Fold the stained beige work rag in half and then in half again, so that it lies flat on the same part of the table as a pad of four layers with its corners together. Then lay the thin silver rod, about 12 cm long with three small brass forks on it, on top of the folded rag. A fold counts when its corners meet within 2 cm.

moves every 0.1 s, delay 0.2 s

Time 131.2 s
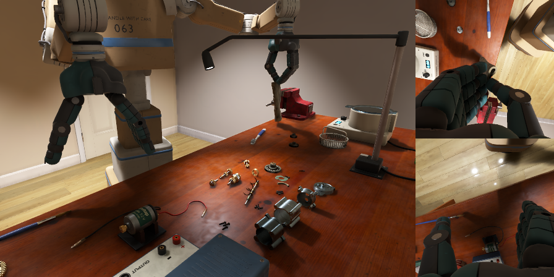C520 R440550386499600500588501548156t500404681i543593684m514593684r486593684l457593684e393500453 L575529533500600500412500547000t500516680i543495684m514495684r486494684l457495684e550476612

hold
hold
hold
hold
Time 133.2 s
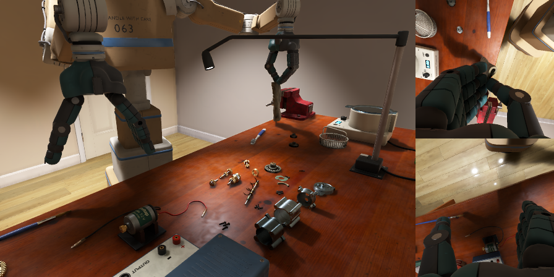C520 R440550386499600500588501548156t500404681i543593684m514593684r486593684l457593684e393500453 L575529533500600500412500547000t500516680i543495684m514495684r486494684l457495684e550476612

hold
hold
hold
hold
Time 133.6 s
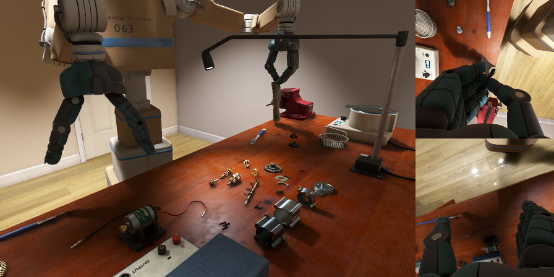C520 R440550386499600500588501548156t500404681i543593684m514593684r486593684l457593684e393500453 L575529533500600500412500547000t500516680i543495684m514495684r486494684l457495684e550476612

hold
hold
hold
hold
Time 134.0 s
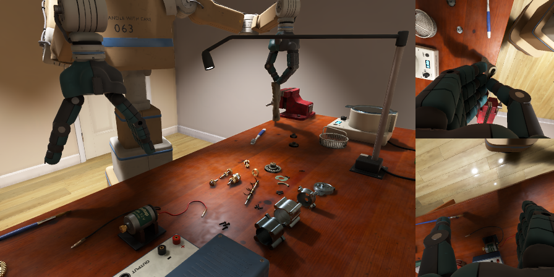C520 R440550386499600500588501548156t500404681i543593684m514593684r486593684l457593684e393500453 L575529533500600500412500547000t500516680i543495684m514495684r486494684l457495684e550476612

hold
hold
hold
L499500501
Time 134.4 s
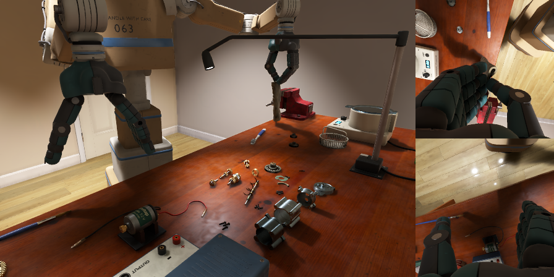C520 R440550386499600500588501548156t500404681i543593684m514593684r486593684l457593684e393500453 L575529533500600500412500547000t500516680i543495684m514495684r486494684l457495684e550476612

L500503500501500500500
L502507499501500502500
L504510498501500503500
L508513497502499503500
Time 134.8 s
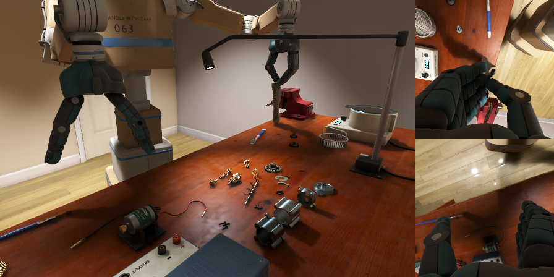C520 R440550386499600500588501548156t500404681i543593684m514593684r486593684l457593684e393500453 L576531533500600500412499547000t500516680i543495684m514495684r486495684l457495684e550478611

L512514495503499503500
L515513493503500504500
L516512492502500504500
L517511491502499503500
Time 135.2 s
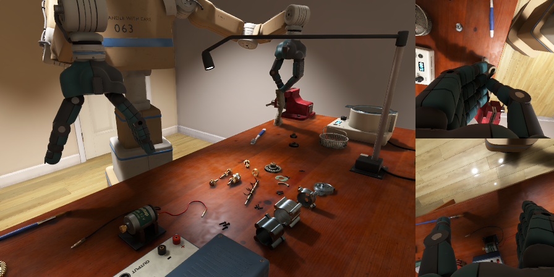C520 R440550386499600500588501548156t500404681i543593684m514593684r486593684l457593684e393500453 L582538530492600504412491546000t500516680i543495684m514495684r486495684l457495684e549489600

L519511491
L519512491501499500500
L518513492
L517513492500499498500
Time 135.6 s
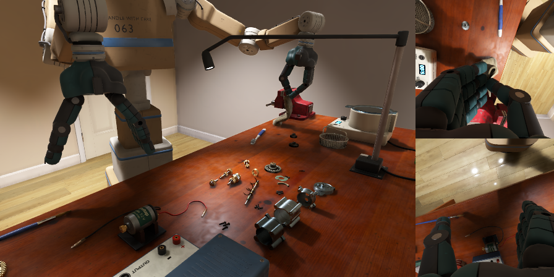C520 R440550386499600500588501548156t500404681i543593684m514593684r486593684l457593684e392500453 L589543527488599506412486545000t500516680i543495684m514495684r486495684l457495684e548493590

L517513493499499497500
L517515493498499496500
L516516494498500495500
L515516494498500494500
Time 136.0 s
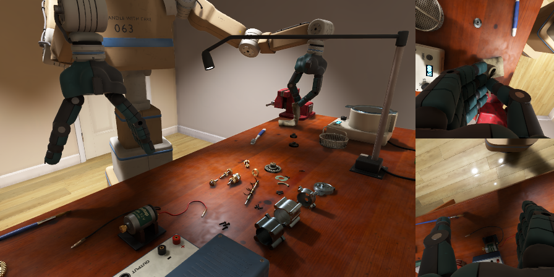C520 R440550386499600500588501548156t500404681i543593684m514593684r486593684l457593684e392500453 L599551522489599505411488543000t500516680i543495684m514495684r486495684l457495684e548495579

L513516494497500494500
L513516494497500494500
L512515495497500494500
L511513496498500494500
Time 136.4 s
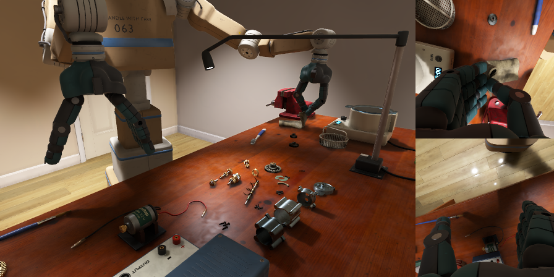C520 R440550386499600500588501548156t500404681i543593684m514593684r486593684l457593684e392500453 L605559520495600503410494544000t500516680i543495684m514495684r486495684l457495684e547497576

L510510497498500495500
L507507497498500496500
L504504498
L502502499499500498500
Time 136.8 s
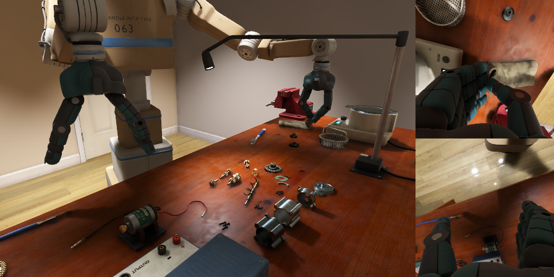C520 R440550386499600500588501548156t500404681i543593684m514593684r486593684l457593684e392500453 L610565517501600500410501544000t500516680i543495684m514495684r486495684l457495684e545498573

L501500500
hold
hold
hold
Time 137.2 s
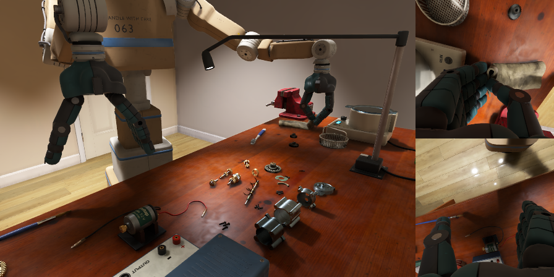C520 R440550386499600500588501548156t500404681i543593684m514593684r486593684l457593684e392500453 L612567516503600499410503544000t500516680i543495684m514495684r486494684l457495684e545499572

hold
hold
L497497501
hold
L498497502
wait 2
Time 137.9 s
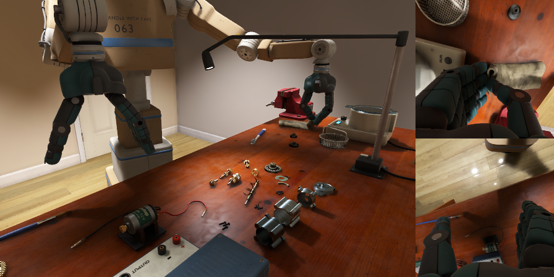C520 R440550386499600501588501548156t500404681i543593684m514593684r486593684l457593684e392500453 L611567517503600499410504544000t500516680i543495684m514495684r486494684l457495684e545499572

L497496501499499498500
L495493502498499497500
L493490504497499494500
L490488506496498492500
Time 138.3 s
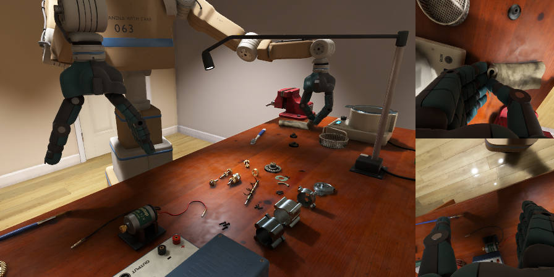C520 R440550386499600501588501548156t500404681i543593684m514593684r486593684l457593684e392500453 L611566517505600498410506543000t500516680i543495684m514495684r486494684l457495684e545499574

L486486507495497489500
L485485508494497487500
L483486508493498486500
L482487508493498485500
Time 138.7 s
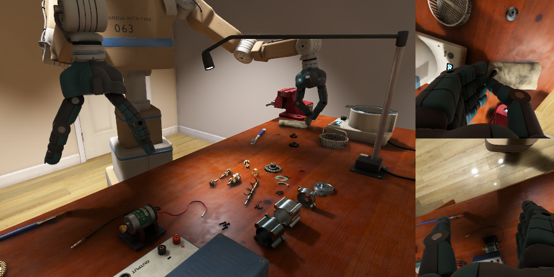C520 R440550387499600501588501548156t500404681i543593684m514593684r486593684l457593684e392500453 L606561519523597491411524539000t500515680i543495684m514494684r486494684l457495684e542503593

L482490509493498485500
L482493508493499485500
L483496508494499484500
L482499508494499484500
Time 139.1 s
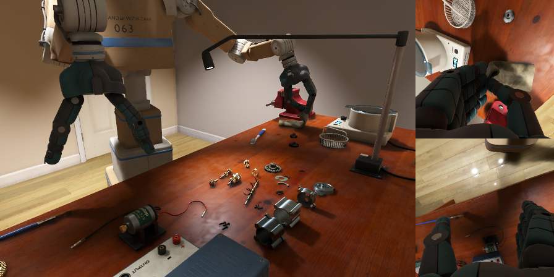C520 R439550386499600501588501548156t500404681i543593684m514593684r486593684l457593684e393500453 L599557522542589483418546533000t500515680i543495684m514494684r486494684l457495684e538504608

L482501508493499484500
L483502508493499485500
L486502507495499487500
L489501505496500489500
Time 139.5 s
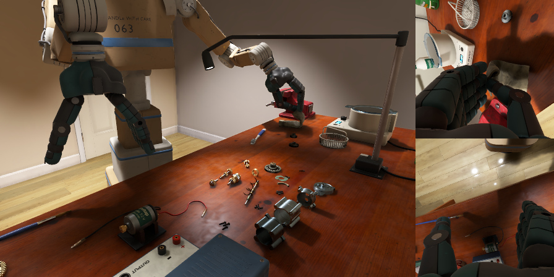C520 R440550386499600501588501548156t500404681i543593684m514593684r486593684l457593684e393500453 L592557525563574475431567526000t500515680i543495684m514494684r486494684l457495684e526511620

L492500504497500492500
L495500503499499495500
L497499501
L498499501500500499500
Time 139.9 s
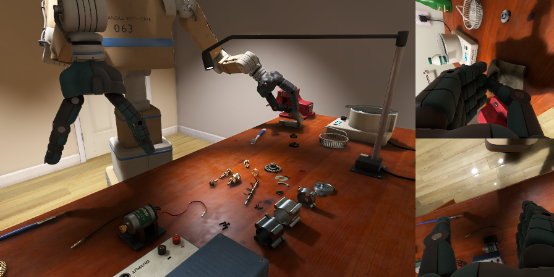C520 R440550386499600501588501548156t500404681i543593684m514593684r486593684l457593684e393500453 L588557527573562472442578522000t500515680i543495684m514494684r486494684l457495684e513519624

hold
hold
hold
hold
L499498500
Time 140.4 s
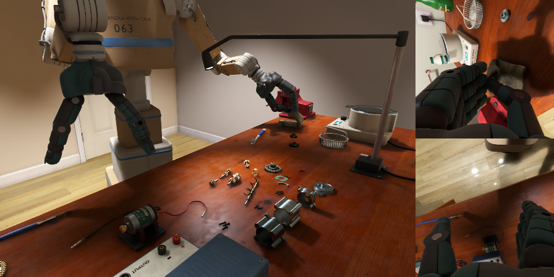C520 R440550386499600500588501548156t500404681i543593684m514593684r486593684l457593684e393500453 L588558527574561472443579522000t500515680i543495684m514494684r486494684l457495684e511521624

L500499499
hold
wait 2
L497499502
L495501502500500501500
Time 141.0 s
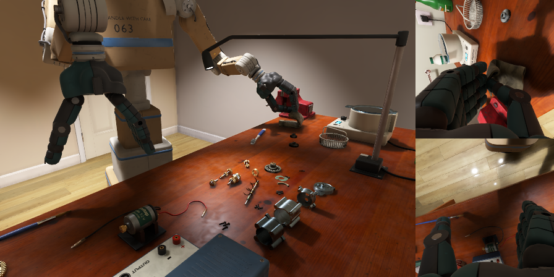C520 R440550386499600501588501548156t500404681i543593684m514593684r486593684l457593684e393500453 L588558527574561472443579522000t500515680i543495684m514494684r486494684l457495684e511521624

L492503503
L490505503501500502500
L490507504501501502500
L491508503501501502500
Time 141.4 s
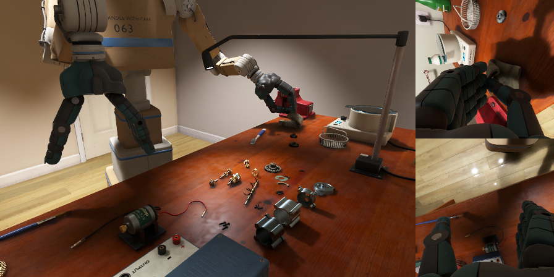C520 R440550386499600500588501548156t500404681i543593684m514593684r486593684l457593684e393500453 L585560528572563472441577522000t500515680i543495684m514494684r486494684l457495684e509522624

L491508503501501503500
L493506502
L495504502500501501500
L496502501500501501500
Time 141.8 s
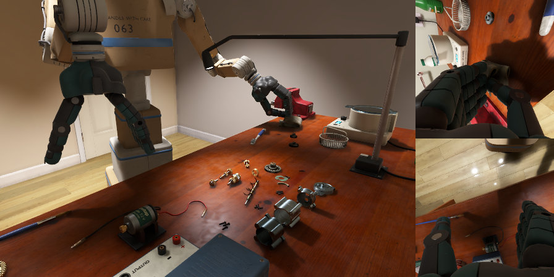C520 R440550386499600500588501548156t500404681i543593684m514593684r486593684l457593684e393500453 L582564529570566472439575524000t500515680i543495684m514494684r486494684l457495684e507523625

hold
L499498501
hold
hold
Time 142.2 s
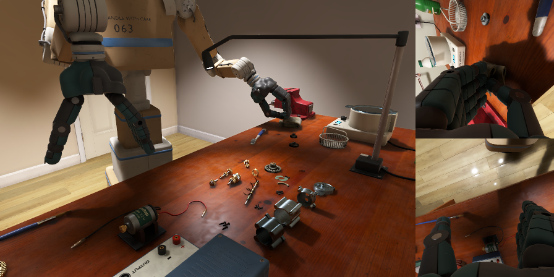C520 R440550386499600500588501548156t500404681i543593684m514593684r486593684l457593684e393500453 L581565529569567472438575525000t500515680i543495684m514494684r486494684l457495684e506523626

L498498501
L496499502
L493500502501500500500
L492500503
L493499502
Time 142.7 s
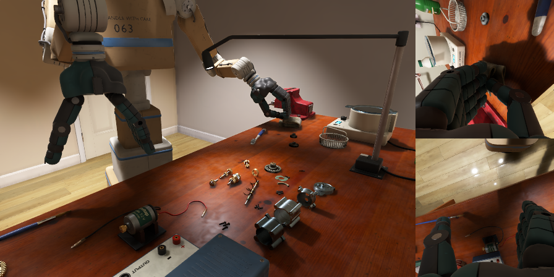C520 R440550386499600501588501548156t500404681i543593684m514593684r486593684l457593684e393500453 L581566529569567472438574525000t500515680i543495684m514494684r486494684l457495684e504524626

L495499502500499500500
hold
hold
hold
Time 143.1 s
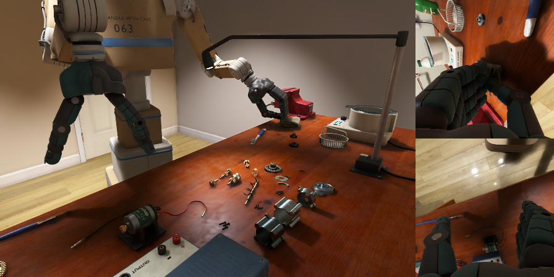C520 R440550386499600501588501548156t500404681i543593684m514593684r486593684l457593684e393500453 L578566530569567473438574525000t500515680i543495684m514494684r486494684l457495684e502525626

Lt500484493i500506497m500506497r500506497l500506497
Lt500495497i500495499m500495499r500495499l500495499
L499497500t500508500i500489499m500489499r500489499l500489499
L499496500t500513501i500482500m500482500r500482500l500482500
L498496501500501500500t500516501i500486500m500484500r500484500l500486500
L497496502t500511500i500490500l500490500
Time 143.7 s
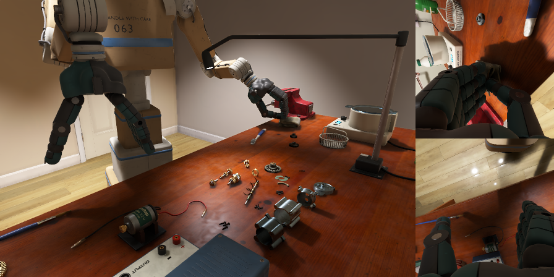C520 R440550386499600500588501548156t500404681i543593684m514593684r486593684l457593684e393500453 L578566530569567473438574525000t500515679i543490683m514490683r486490683l457490683e502525626

L494496504t500505500m500495500r500495500
L491496505m500498500r500498500
L488497507
L488497508
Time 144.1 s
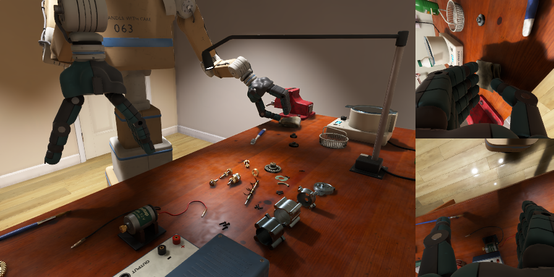C520 R440550386499600501588501548156t500404681i543593684m514593684r486593684l457593684e393500453 L577565531569567472438574526027t500528680i543475683m514475683r486475683l457475683e502524628

L491497512500500501500
L495496516500500502500
L500496520501500502500
L503497521501500503500
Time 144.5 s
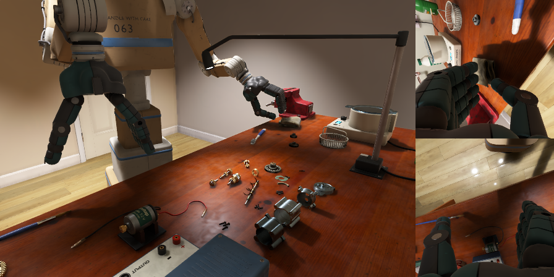C520 R439550386499600501588501548156t500404681i543593684m514593684r486593684l457593684e393500453 L573564534568568472437574525028t500528680i543475683m514475683r486475683l457475683e500522631

L503497516
L501497510501500501500
L499497505
hold
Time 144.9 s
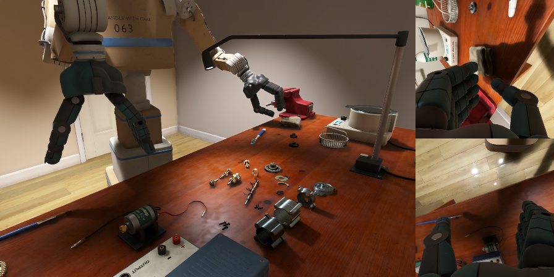C520 R440550387499600500588501548156t500404681i543593684m514593684r486593684l457593684e393500452 L574564543566570473435571526028t500528680i543475683m514475683r486475683l457475683e507511641

hold
hold
R496498504499500500500 L501497499501500502500
R493499506498500499500 L502495496502500505500
